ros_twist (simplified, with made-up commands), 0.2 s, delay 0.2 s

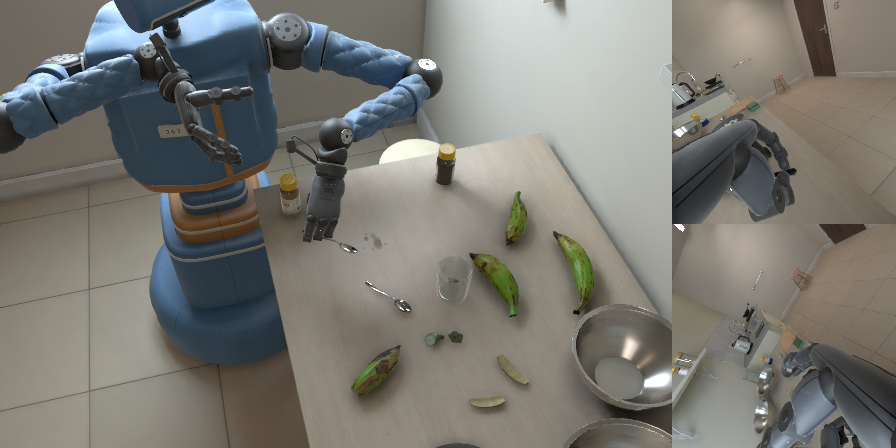R 515 95 433, 42 90 -3, 82 -40 -42, 96, tips 17 -13 122, 29 106 124, 6 107 125, -18 107 121. L 531 197 105, 6 -27 -96, -97 22 -12, 0, tips 17 -35 108, 24 -52 108, 6 -44 65, -13 -41 58. Camera 1473 66 1236, -64 13 -76, 24 97 -4

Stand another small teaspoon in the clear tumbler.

right_twist: {linear: {x: -0.001, y: 0.002, z: 0.000}, angular: {x: 0.00, y: 0.00, z: 0.00}}
right_gripper: {position: 0.096}
right_thumb: {thumb_x: 0.000, thumb_y: 0.000, thumb_z: 0.000}
right_index: {index_x: 0.000, index_y: 0.000, index_z: 0.000}
right_middle: {middle_x: 0.000, middle_y: 0.000, middle_z: 0.000}
right_ring: {ring_x: 0.000, ring_y: 0.000, ring_z: 0.000}
left_twist: {linear: {x: 0.070, y: 0.099, z: 0.054}, angular: {x: -0.45, y: -0.05, z: 0.61}}
left_gripper: {position: 0.000}
left_thumb: {thumb_x: 0.000, thumb_y: 0.000, thumb_z: 0.000}
left_index: {index_x: 0.000, index_y: 0.000, index_z: 0.000}
left_middle: {middle_x: 0.000, middle_y: 0.000, middle_z: 0.000}
left_ring: {ring_x: 0.000, ring_y: 0.000, ring_z: 0.000}
